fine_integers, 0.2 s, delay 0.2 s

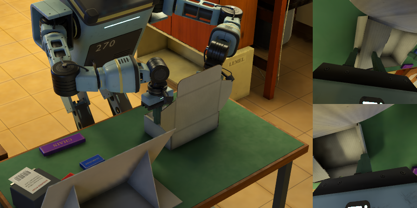R 524 -114 88, 0 -1 -100, -1 -100 1, 0. L 523 104 78, 0 -36 -93, -2 -93 36, 42. Base. Camera 1732 -1093 1145, -66 53 -54, 63 78 0
52352,-11370,8761,31333,-146,-18,0,52348,10437,7785,27768,-217,17,4169,0,0,0

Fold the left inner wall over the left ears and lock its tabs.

52418,-11473,7960,31321,-157,-70,26,52524,10024,5892,30886,-259,57,3869,-5,4,2
